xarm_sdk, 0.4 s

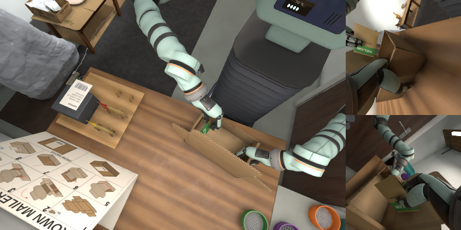R 440 -70 145, 19 21 -96, 12 97 23, 5, tips 13 30 104, 17 48 105, 3 48 105. L 455 104 15, 38 0 -92, 0 100 0, 6, tips 12 -30 103, 17 -47 103, 3 -50 104. Base. Camera 633 -72 662, -27 -20 -94, -56 83 -2
right.set_servo_cartesian([440.0, -70.3, 145.2, 166.3, 8.9, 170.9])
right.set_gripper_position(56)
right.move_thumb(12.9, 30.1, 104.1)
right.move_index(17.2, 47.8, 105.4)
right.move_middle(3.2, 48.1, 105.0)
left.set_servo_cartesian([454.7, 103.7, 15.2, -179.7, 22.3, -179.8])
left.set_gripper_position(66)
left.move_thumb(11.8, -29.7, 103.4)
left.move_index(17.1, -47.4, 103.4)
left.move_middle(3.3, -49.7, 104.1)
base.move(0.0, 0.0, 0.0)

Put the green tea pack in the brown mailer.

right.set_servo_cartesian([445.8, -13.1, 73.5, 158.5, 9.2, 174.7])
right.set_gripper_position(0)
right.move_thumb(13.9, 39.4, 101.1)
right.move_index(17.7, 42.2, 103.0)
right.move_middle(3.4, 45.9, 103.8)
left.set_servo_cartesian([456.6, 105.3, 6.6, -180.2, 22.1, -179.9])
left.set_gripper_position(0)
left.move_thumb(13.7, -38.3, 100.6)
left.move_index(17.4, -45.5, 102.9)
left.move_middle(3.3, -49.9, 103.6)
